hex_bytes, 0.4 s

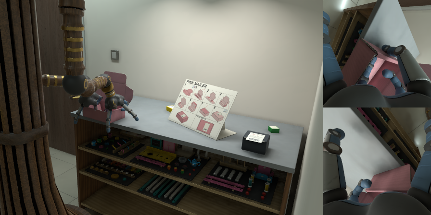R -228 601 1694, 36 91 20, -82 20 54, 195, tips 0 -117 175, 140 0 160, -2 145 157, -34 0 124. L -454 598 1829, 1 83 56, -79 -33 51, 26, tips 0 33 185, 141 0 160, 1 -13 180, -33 0 132. Base. Camera 1447, 1 29 96, 100 -4 0

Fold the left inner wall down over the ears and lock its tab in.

8008008008008008000008008008008008008007FA8157F7800800800800800800800800800F4C8007657E08008008007D780080B800800800800800800
